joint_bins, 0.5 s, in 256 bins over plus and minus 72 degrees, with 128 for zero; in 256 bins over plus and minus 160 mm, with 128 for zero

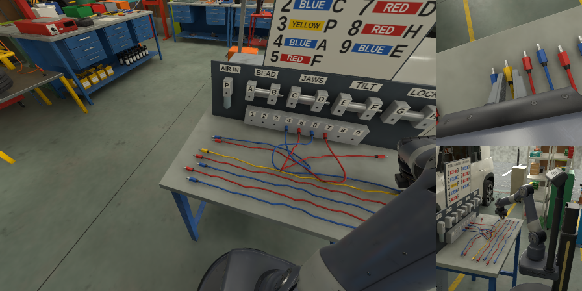R joints 32 29 86 -39 52 80, 433 -364 37, -2 -58 -82, -100 1 1, 16. Torso joints 325. Base. Camera 18 176 531, 66 20 -73, 29 -96 0

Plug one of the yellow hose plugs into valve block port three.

128 112 132 142 121 89 0 128 128 128 128
